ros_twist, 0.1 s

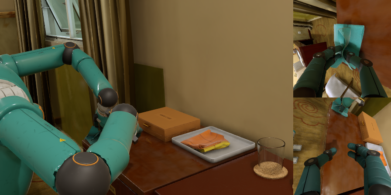R 399 -159 111, 34 71 -61, 87 1 50, 27, tips 0 -23 146, 12 21 147, -12 22 146. L 445 177 37, 6 64 -76, -6 -76 -65, 0, tips 0 8 146, 12 -8 149, -12 -8 147. Base. Camera -33 -1063 520, 48 84 -26, 86 -51 -7

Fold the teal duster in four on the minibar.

right_twist: {linear: {x: 0.000, y: 0.000, z: 0.000}, angular: {x: 0.00, y: 0.00, z: 0.00}}
right_gripper: {position: 0.027}
right_thumb: {thumb_x: 0.000, thumb_y: 0.000, thumb_z: 0.000}
right_index: {index_x: 0.000, index_y: 0.000, index_z: 0.000}
right_middle: {middle_x: 0.000, middle_y: 0.000, middle_z: 0.000}
left_twist: {linear: {x: 0.000, y: 0.000, z: 0.000}, angular: {x: 0.00, y: 0.00, z: 0.00}}
left_gripper: {position: 0.021}
left_thumb: {thumb_x: 0.000, thumb_y: 0.043, thumb_z: -0.005}
left_index: {index_x: 0.000, index_y: -0.042, index_z: -0.005}
left_middle: {middle_x: 0.000, middle_y: -0.034, middle_z: -0.004}
cmd_vel: {linear: {x: 0.000, y: 0.000}, angular: {z: 0.00}}
